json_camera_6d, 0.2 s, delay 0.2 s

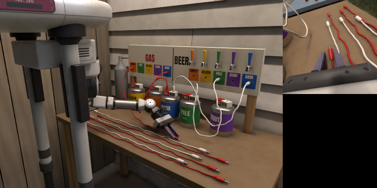R 176 222 1145, 57 70 -43, -73 19 -66, 28. Base. Camera 539, -1 -96 -27
{"arm": {"position": [0.176, 0.222, 1.145], "rotation": [0.379, -0.693, -0.614, -0.728, 0.187, -0.660], "gripper": 0.028}, "base": [0.000, 0.000, 0.000]}

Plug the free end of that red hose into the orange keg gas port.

{"arm": {"position": [0.176, 0.225, 1.144], "rotation": [0.380, -0.692, -0.614, -0.728, 0.186, -0.660], "gripper": 0.000}, "base": [0.000, 0.000, 0.000]}
